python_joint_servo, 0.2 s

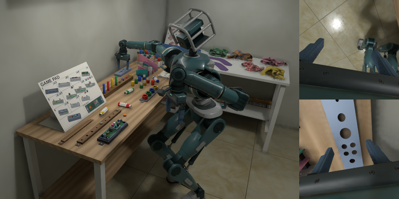R joints 86 98 -90 58 -87 87 -86, 240 -747 48, 1 1 -100, 71 -71 0, 75. L joints 149 80 -122 105 -74 113 -155, 352 432 237, 0 0 -100, 0 -100 0, 110. Torso joints 256. Base. Camera 877 1371 838, -35 -82 -44, -93 37 5
right.servo_j([1.504, 1.719, -1.576, 1.010, -1.513, 1.518, -1.493])
right.gripper.move(0.075)
left.servo_j([2.600, 1.401, -2.137, 1.831, -1.293, 1.965, -2.703])
left.gripper.move(0.110)
torso.move(0.256)
base.move(0.000, 0.000, 0.000)

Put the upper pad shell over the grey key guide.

right.servo_j([1.492, 1.713, -1.599, 1.001, -1.491, 1.484, -1.482])
